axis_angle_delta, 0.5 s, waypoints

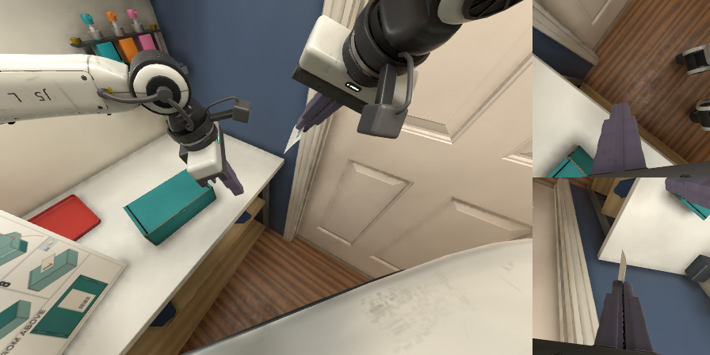R 417 -186 360, 60 2 -80, 46 81 36, 0. L 414 -34 212, 2 -26 -97, -99 9 -5, 0. Base. Head -17 49. Camera 145 -23 550, 63 -20 -75, -30 -95 0

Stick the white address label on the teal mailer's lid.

right position: 0.0 0.0 0.0
left position: 0.0 0.0 0.0
base: 0.0 0.0 0.0
head: 5.0 0.0
